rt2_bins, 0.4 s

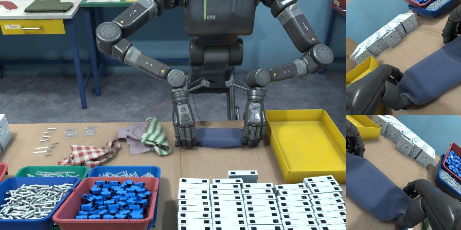R 469 -146 14, 0 11 -99, 99 10 1, 52, tips 15 12 124, 21 80 125, 4 79 124, -12 79 122, -28 80 109. L 471 57 15, 1 -11 -99, -99 11 -2, 38, tips 15 -23 124, 21 -75 125, 4 -76 125, -12 -71 122, -27 -73 110. Base. Camera 1562 -225 808, -85 1 -53, 2 100 -1

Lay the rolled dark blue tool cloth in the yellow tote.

0 128 128 128 128 128 128 195 128 135 127 128 123 128 128 122 128 128 124 128 128 125 128 128 128 128 128 128 128 121 128 133 127 128 126 128 128 125 128 128 123 128 128 123 128 128 128 128
